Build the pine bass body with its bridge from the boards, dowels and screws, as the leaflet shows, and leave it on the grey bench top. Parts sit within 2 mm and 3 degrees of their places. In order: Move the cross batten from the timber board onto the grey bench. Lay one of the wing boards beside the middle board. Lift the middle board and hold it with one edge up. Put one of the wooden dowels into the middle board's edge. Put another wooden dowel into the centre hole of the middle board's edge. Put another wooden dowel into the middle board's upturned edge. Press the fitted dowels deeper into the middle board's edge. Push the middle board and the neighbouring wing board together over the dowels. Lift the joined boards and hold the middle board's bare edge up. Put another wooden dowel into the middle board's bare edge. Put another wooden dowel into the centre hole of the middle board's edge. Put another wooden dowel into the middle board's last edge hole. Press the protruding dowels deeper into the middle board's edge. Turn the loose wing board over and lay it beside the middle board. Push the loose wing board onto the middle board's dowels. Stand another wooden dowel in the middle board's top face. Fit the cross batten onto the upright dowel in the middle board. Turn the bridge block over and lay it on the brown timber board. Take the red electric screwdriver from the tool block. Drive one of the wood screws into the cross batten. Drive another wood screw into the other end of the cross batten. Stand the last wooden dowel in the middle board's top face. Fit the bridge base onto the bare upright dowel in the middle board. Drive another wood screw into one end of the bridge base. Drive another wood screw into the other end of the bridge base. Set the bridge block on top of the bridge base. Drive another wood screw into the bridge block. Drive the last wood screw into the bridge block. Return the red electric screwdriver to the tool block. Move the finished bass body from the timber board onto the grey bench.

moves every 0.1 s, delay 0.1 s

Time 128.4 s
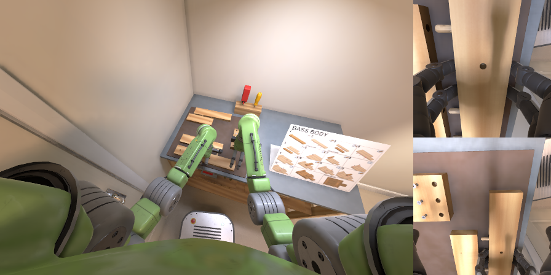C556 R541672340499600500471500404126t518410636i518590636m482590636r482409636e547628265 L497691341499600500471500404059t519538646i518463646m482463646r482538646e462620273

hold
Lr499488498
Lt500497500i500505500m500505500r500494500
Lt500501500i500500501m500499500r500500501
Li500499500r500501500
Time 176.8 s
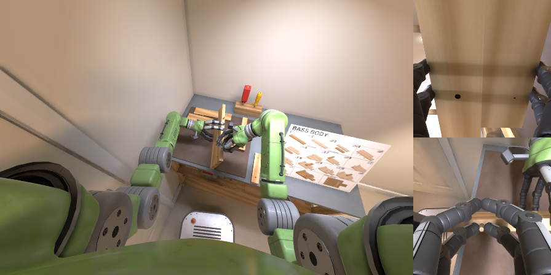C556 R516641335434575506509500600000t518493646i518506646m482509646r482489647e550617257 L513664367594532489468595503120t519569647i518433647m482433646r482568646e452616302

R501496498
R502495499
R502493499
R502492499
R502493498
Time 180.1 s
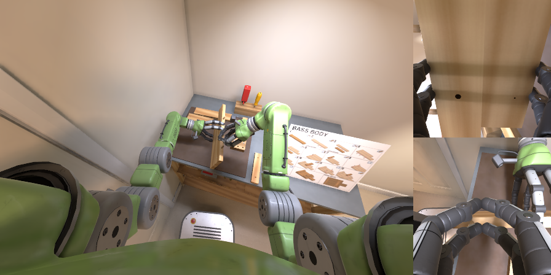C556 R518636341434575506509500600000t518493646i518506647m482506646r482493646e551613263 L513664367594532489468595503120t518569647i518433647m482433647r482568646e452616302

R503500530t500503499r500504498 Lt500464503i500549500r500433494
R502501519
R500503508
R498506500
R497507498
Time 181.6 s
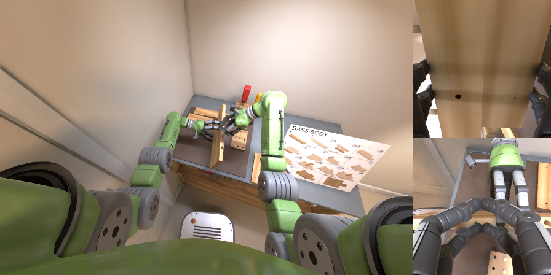C556 R519637356434575506509500600000t518493646i518505646m482506646r482493646e553611277 L513664367594532489468595503120t519569647i518433647m482433647r482568646e452616302

R505499544
R505499544r500503499 Li499547501m499560497r499434495
R505498538
R504498530
R502500517i500497499
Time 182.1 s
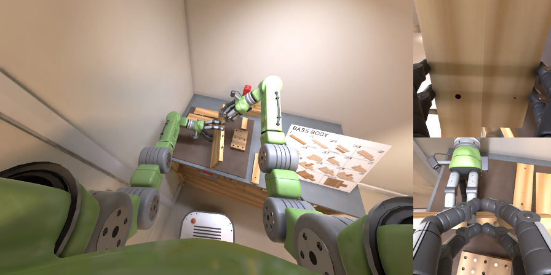C556 R521637378434575504508501600000t518493646i518506646m482506646r482493646e555602296 L513664367594532489468595503120t519569647i518433647m482433647r482568646e452616301

R500503506
R498506501t500502499
R497508499i500497498
R497508499
R497508499
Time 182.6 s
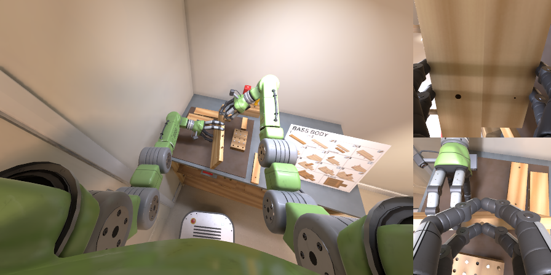C556 R521639382434575506509500600000t518493646i518506646m482505645r482493646e555601301 L513664367594532489468595502120t519569647i518433647m482433647r482568646e452616302

R497508498
R497507498i500497499m500499499
Re498508501 Lt500465504i499546501r499433495
Rr500502499
Rm500499500
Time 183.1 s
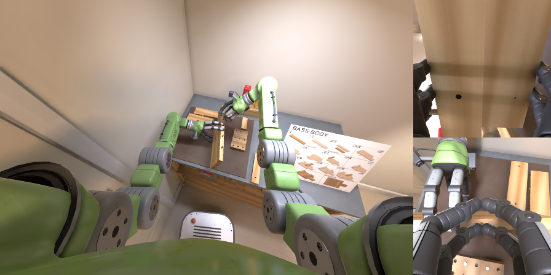C556 R520641382434575506509500600000t518493646i518506646m482506644r482493645e554602301 L513665367594532489468595500120t519569647i518433647m482434647r482569646e452616302

Li499547500r499432494
Ri500497499m500499500r500501500 Lt500463503m499561496r499431494
R499500497t500492501i500508501m500510502r500491502
R501495497t500473503i500528503m500529504r500472504 Lt500462503i499549500m499562495r499429493
R503489497t500462501i500540501m500541502r500460502
R505483497t500469499i500534499m500534500r500467500
R506479497m500519498 Lt500463503i499549500r499431493
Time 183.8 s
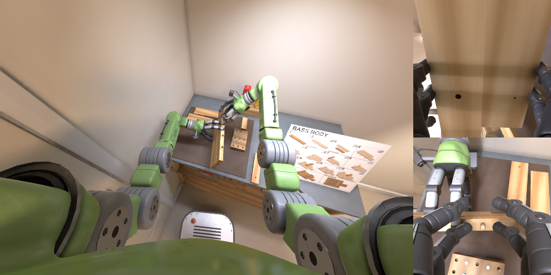C556 R521639382434575506509500600043t518469648i518528649m482529648r482471648e555602301 L513664367594532489468595502120t519569647i518433647m482433647r482568646e452616301

R507479498t500495499i500507499m500507499r500493499
R505485498 Li499548500m499561496r499431494
R502494498 L499498498500500501500
Rt500501500m500499500r500501500 L496498496500500505500
L492498494501500511500
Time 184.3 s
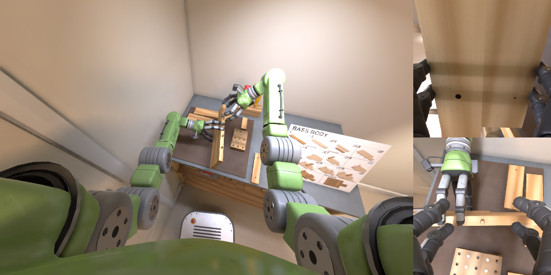C556 R524632381434575506509500600078t518453646i518547647m482547647r482453647e556598301 L513664367594532489468595503120t519569647i518433647m482433647r482568646e452616301

L487497491502499518500
Rt500501500i500499500m500499500r500501500 L485496489501497522500
L485496489501493523500
L485497489500491523500
L487498489499488521500
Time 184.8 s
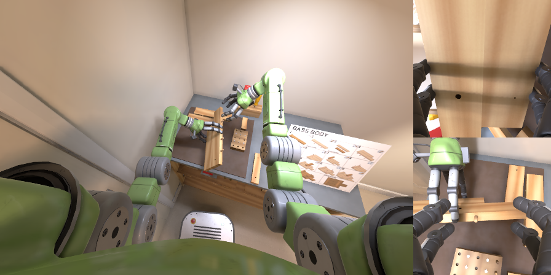C556 R523632381434575506509500600076t518454646i518546647m482546647r482454647e556598301 L506664363579561495439579502120t519569647i518433647m482433647r482568646e453615290

L488499490498485520500t500464503i499547500m499561496
L489500491497484519500
L489499492497483518500
L489500491496483517500
L489501491494483517500
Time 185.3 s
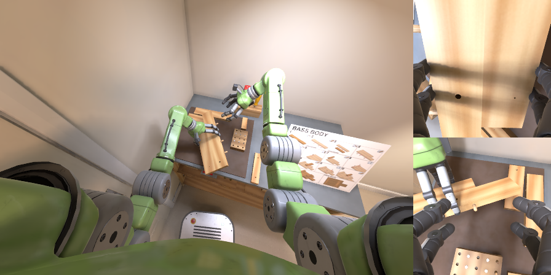C556 R523632382434575506509500600076t518454646i518546647m482546647r482454647e556598302 L499665359551586510417552479120t519569647i518433647m482433647r482568646e455614277

L489501492493483517500
L489502493492484516500
L489502493491483515500
L489503492491482514500
L487504492491481512500
